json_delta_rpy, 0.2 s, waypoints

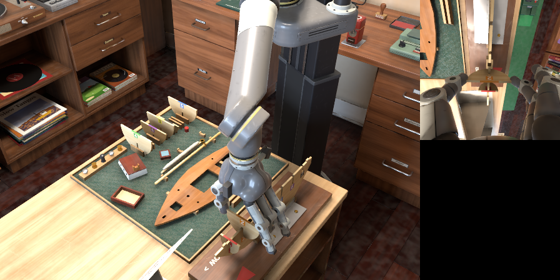R 519 575 986, -1 4 -100, -38 92 4, 92, tips 0 -60 176, 30 95 176, 0 55 178, -30 97 176. Base. Camera 888 1158 1806, -34 -69 -64, -89 46 -2

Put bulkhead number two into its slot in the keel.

{"arm": {"position": {"x": 0.7, "y": -0.3, "z": -1.6}, "rotation": {"roll": -0.4, "pitch": -0.9, "yaw": 0.0}, "grip": 0.51, "thumb": {"thumb_x": 0.0, "thumb_y": 10.3, "thumb_z": 0.0}, "middle": {"middle_x": 0.0, "middle_y": -15.0, "middle_z": -0.9}, "ring": {"ring_x": 0.0, "ring_y": -0.4, "ring_z": 0.2}}, "base": {"forward": 0.9, "left": 0.0, "turn_left": 0.0}}
